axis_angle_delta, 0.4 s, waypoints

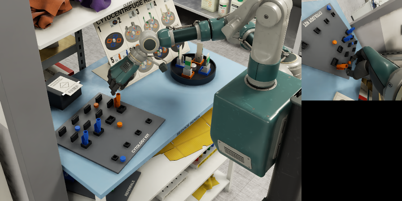R 618 -26 97, 39 1 -92, -3 100 0, 17, tips 15 24 125, 15 70 125, 7 43 74, -10 40 66, -21 39 60. Base. Camera -343 834 1113, 52 -56 -64, -74 -68 0

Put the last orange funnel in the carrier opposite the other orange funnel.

position: -0.1 0.0 -1.7; gripper: 0.9; thumb: 0.0 0.6 0.0; index: 0.0 -0.5 0.0; middle: 0.0 0.0 0.0; little: 0.0 0.0 0.0
base: 0.0 0.0 0.0
